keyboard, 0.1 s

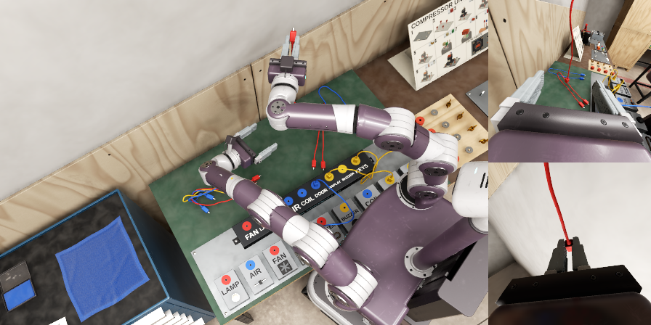R 22 928 743, 18 0 98, -98 0 18, 15. L -83 1281 638, 75 21 63, 64 -1 -76, 94. Base. Camera 1554, -11 91 39, 99 12 0

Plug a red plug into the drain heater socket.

R> x15
